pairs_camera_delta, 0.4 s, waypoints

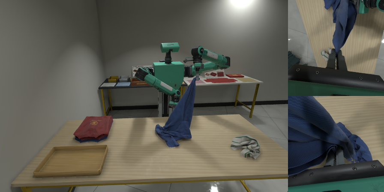R 266 170 1335, -13 89 -43, -99 -14 2, 3. L 415 -132 1191, 5 99 15, 28 -15 95, 4. Base. Camera 797, -3 -94 -35

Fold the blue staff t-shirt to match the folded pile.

R: position x=-50 y=-69 z=-27 rotation rx=+7.4 ry=-9.1 rz=+0.3 grip=-3 | L: position x=+34 y=-20 z=+1 rotation rx=-1.3 ry=+10.3 rz=+1.4 grip=+1 | base forward=+0 left=+0 turn_left=+0.0
